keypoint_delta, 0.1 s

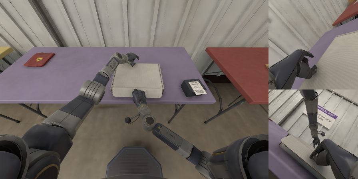R -6 541 384, -22 63 74, -18 -77 61, 0, tips 8 52 121, 18 47 124, 6 46 68, -10 41 60, -21 40 54. L 3 520 689, 23 91 33, -52 41 -75, 11, tips 18 -46 120, 21 -100 126, 6 -43 68, -10 -40 60, -21 -39 54. Base. Camera 606, 0 79 61, 100 0 0

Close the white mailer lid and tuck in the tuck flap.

R500503502501502500501502500t507492504i499504501m500498503r500500503l500499503 L500502500496502497501499503t498501502i500500500m500500500r500500500l501500500
